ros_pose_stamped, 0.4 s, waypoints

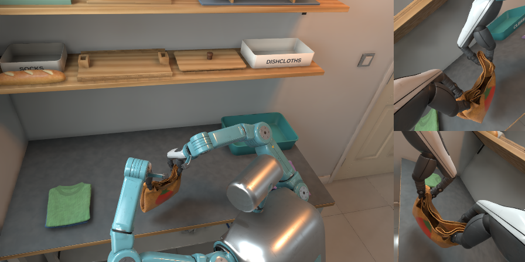R 514 116 1050, -5 7 -100, 99 12 -4, 2, tips 13 32 125, 21 47 125, 9 50 126. L 531 232 1049, -8 -7 -99, -84 55 3, 2, tips 18 -32 125, 21 -50 125, 3 -48 126. Base. Camera -94 647 1950, 53 -55 -64, -68 -73 7
right_pose: {position: {x: 0.5139, y: 0.1157, z: 1.0503}, orientation: {x: -0.663, y: -0.747, z: -0.008, w: 0.040}}
right_gripper: {position: 0.0018}
right_thumb: {thumb_x: 0.0127, thumb_y: 0.0319, thumb_z: 0.1245}
right_index: {index_x: 0.0210, index_y: 0.0470, index_z: 0.1245}
right_middle: {middle_x: 0.0086, middle_y: 0.0505, middle_z: 0.1257}
left_pose: {position: {x: 0.5305, y: 0.2322, z: 1.0490}, orientation: {x: 0.475, y: -0.878, z: 0.011, w: 0.053}}
left_gripper: {position: 0.0020}
left_thumb: {thumb_x: 0.0185, thumb_y: -0.0320, thumb_z: 0.1250}
left_index: {index_x: 0.0214, index_y: -0.0495, index_z: 0.1254}
left_middle: {middle_x: 0.0032, middle_y: -0.0483, middle_z: 0.1255}
base: {forward: 0.0000, left: 0.0000, turn_left: 0.000}

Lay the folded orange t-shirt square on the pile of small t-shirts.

right_pose: {position: {x: 0.4689, y: 0.1567, z: 1.0543}, orientation: {x: -0.739, y: -0.672, z: -0.009, w: 0.042}}
right_gripper: {position: 0.0000}
right_thumb: {thumb_x: 0.0192, thumb_y: 0.0686, thumb_z: 0.1079}
right_index: {index_x: 0.0184, index_y: 0.0251, index_z: 0.1123}
right_middle: {middle_x: 0.0049, middle_y: 0.0388, middle_z: 0.1190}
left_pose: {position: {x: 0.5125, y: 0.2665, z: 1.0526}, orientation: {x: 0.374, y: -0.926, z: 0.004, w: 0.054}}
left_gripper: {position: 0.0000}
left_thumb: {thumb_x: 0.0201, thumb_y: -0.0707, thumb_z: 0.1068}
left_index: {index_x: 0.0178, index_y: -0.0251, index_z: 0.1123}
left_middle: {middle_x: 0.0049, middle_y: -0.0359, middle_z: 0.1177}
base: {forward: 0.0001, left: 0.0001, turn_left: 0.000}
